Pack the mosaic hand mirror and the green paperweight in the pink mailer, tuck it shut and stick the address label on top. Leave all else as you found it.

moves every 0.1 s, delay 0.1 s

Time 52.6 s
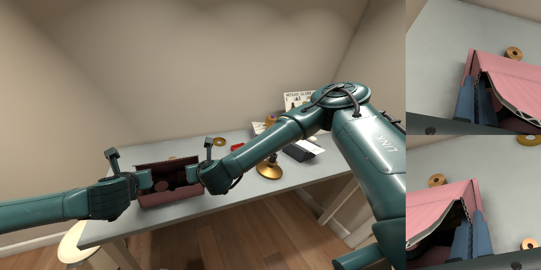C531 R496592346481560578597499525002e570524319 L443590331479560577596499527002e383556267 E486531

hold
R500500500500500500522
hold
hold
hold
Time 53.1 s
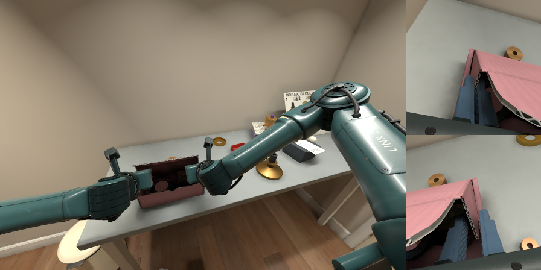C531 R496592346481560578597498525022e570524320 L443590331479560577596499527002e383556267 E486531

R500500500
R501498496498499501500
R502495491497498501500
R504490486
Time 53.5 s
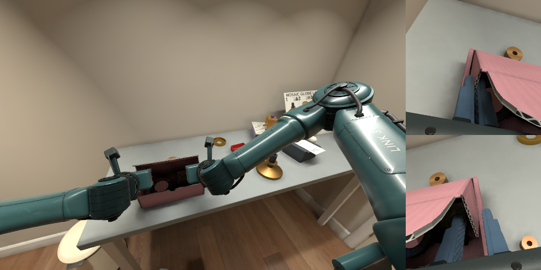C531 R496592345480561576597500526024e571524319 L443590331479560577596499527002e383556267 E486531

R505487484498500502500
R507489487495501505500
R508494492491501507500e524496491
R508498496488500509500e530500488
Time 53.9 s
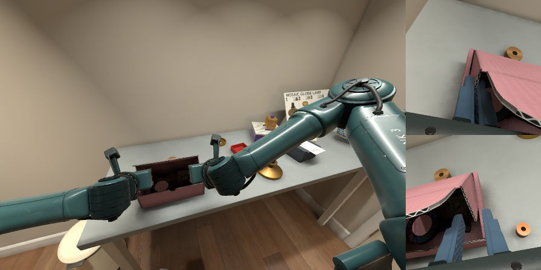C531 R498587339476564573596506526024e576522317 L443590331479560577596499527002e383556267 E486531

R507501499487500511500e534506487
R508501501486501512500e534508485
R508501502486501512500
R507500502486501512500
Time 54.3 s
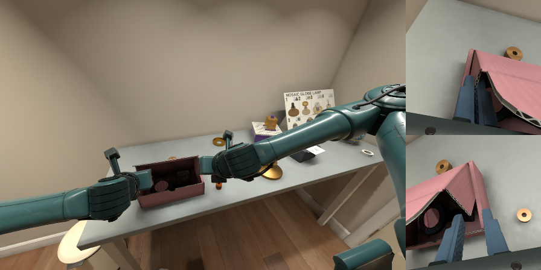C531 R502587338466573559594527521024e590523312 L443591331479560577596499527002e383556267 E486531

R507501501486501512500
R507501501486501512500
R508500501486501512500
R508500501486501512500
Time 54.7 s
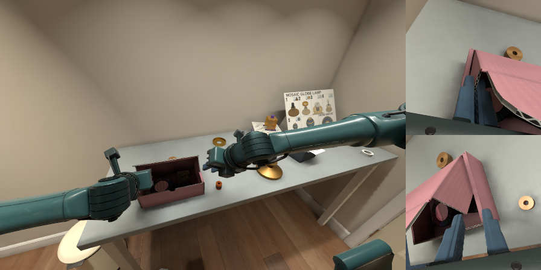C531 R505587338453576544587547512024e602528305 L443591331479560577596499527002e383556267 E486531

R508500501486501512500
R507499501486501512500
R506498501486501512500
R505496501486501512500e510505489
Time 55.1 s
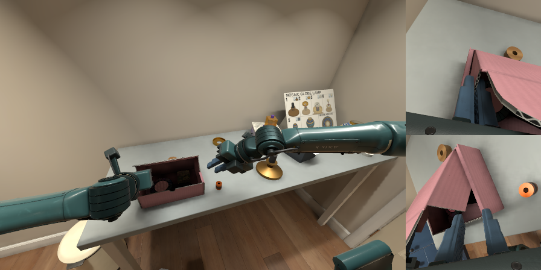C531 R508587338439574530577564499024e610532298 L443591331479560577596499527002e383556267 E486531

R503494501486501512500
R501491500486501512500
R499490499486501512500
R498488499486501512500
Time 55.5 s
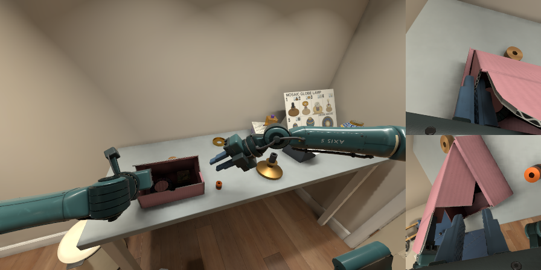C531 R510584338427566516564575484024e614535294 L443590331479560577596499527002e383556267 E486531

R498488499486501512500
R498488499486501512500
R499488500486501512500
R499487500486501513500
